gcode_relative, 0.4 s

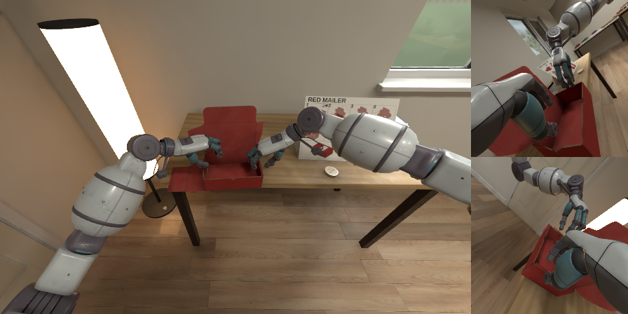R 733 -116 885, 16 11 -98, -6 99 10, 32, tips 21 45 153, 30 96 154, 6 98 154. L 733 95 917, 31 -37 -87, -41 78 -48, 43, tips 21 -27 153, 29 -90 154, 6 -90 154. Base. Head 0 43. Camera 213 0 1412, 73 0 -68, 0 -100 0

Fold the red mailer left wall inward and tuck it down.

T1 G91 G1 X14.5 Y29.4 Z8.2 A-2.9 B4.2 C-10.5 S53.2
T1 M100 (thumb) 0.1 -8.6 1.0
T1 M100 (index) 0.1 -2.1 0.0
T1 M100 (middle) 0.0 -2.7 0.2
T2 G91 G1 X-22.6 Y88.0 Z-8.6 A-3.2 B2.2 C-0.3 S42.6
